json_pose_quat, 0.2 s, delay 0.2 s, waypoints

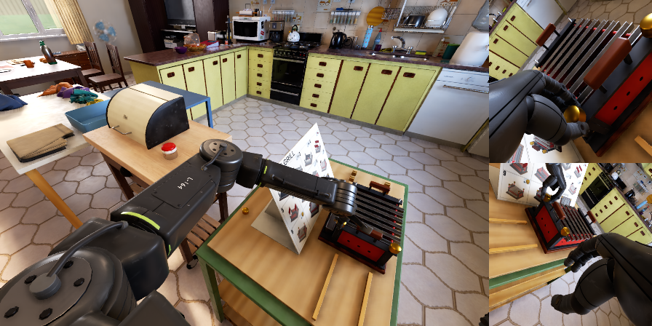R 432 -259 214, 9 7 -99, 81 57 11, 40, tips 12 13 104, 20 66 105, 6 66 105, -9 34 55, -18 32 50. L 600 24 127, 0 1 -100, -98 20 0, 16, tips 17 -23 105, 20 -52 105, 4 -51 104, -8 -35 48, -18 -35 43. Base. Head 36 38. Camera 123 49 657, 63 46 -62, 59 -81 0
{"right": {"position": [0.432, -0.259, 0.214], "rotation": [0.024, 0.461, 0.886, 0.049], "gripper": 0.040, "thumb": [0.012, 0.013, 0.104], "index": [0.020, 0.066, 0.105], "middle": [0.006, 0.066, 0.105], "ring": [-0.009, 0.034, 0.055], "little": [-0.018, 0.032, 0.050]}, "left": {"position": [0.600, 0.024, 0.127], "rotation": [0.002, -0.633, 0.774, 0.003], "gripper": 0.016, "thumb": [0.017, -0.023, 0.105], "index": [0.020, -0.052, 0.105], "middle": [0.004, -0.051, 0.104], "ring": [-0.008, -0.035, 0.048], "little": [-0.018, -0.035, 0.043]}, "base": [0.000, 0.000, 0.000], "head": [0.630, 0.667]}

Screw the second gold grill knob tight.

{"right": {"gripper": 0.041, "middle": [0.006, 0.067, 0.105]}, "left": {"position": [0.599, 0.024, 0.127], "rotation": [0.002, -0.544, 0.839, 0.001], "gripper": 0.002, "thumb": [0.015, -0.054, 0.091], "index": [0.017, -0.036, 0.099], "middle": [0.005, -0.037, 0.098], "ring": [-0.008, -0.035, 0.047]}, "head": [0.627, 0.668]}
